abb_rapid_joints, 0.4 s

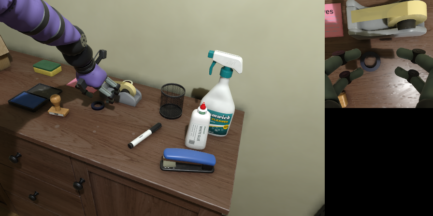R joints 24 39 23 94 -27 28 106, 685 -73 52, 41 -2 -91, -4 -100 0, 53, tips 18 -35 135, 18 35 134, -18 35 135, -18 -35 135. Torso joints 445. Camera 128 -469 518, 76 24 -61, 35 -93 7
MoveAbsJ [23.7,38.9,23.5,93.8,-27.2,27.6,106.0], vmax, fine, tool0;
g_MoveTo 53.3;
Set_thumb [18.4,-34.6,134.6];
Set_index [18.4,34.7,134.2];
Set_middle [-18.4,34.9,134.9];
Set_ring [-18.4,-35.2,134.9];
Set_torso [445.2];

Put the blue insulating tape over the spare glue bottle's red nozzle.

MoveAbsJ [21.3,40.1,23.2,91.7,-27.3,28.5,106.3], vmax, fine, tool0;
g_MoveTo 53.8;
Set_thumb [18.4,-34.8,134.8];
Set_index [18.4,34.8,134.1];
Set_middle [-18.4,34.8,134.1];
Set_ring [-18.4,-34.6,134.8];
